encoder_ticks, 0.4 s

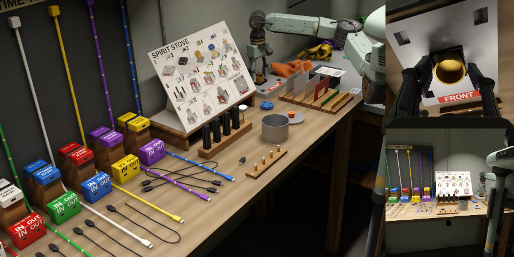R joints 42 101 -85 80 -79 98 -136, 808 -8 916, -1 0 -100, -8 -100 0, 61. Torso joints 618. Base. Camera -483 1326 1703, 70 -52 -49, -63 -78 -8
2521,3201,1086,2958,1144,3159,501,61,618,0,0,2048

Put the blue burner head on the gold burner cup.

2520,3208,1091,2953,1149,3166,499,64,618,0,0,2048
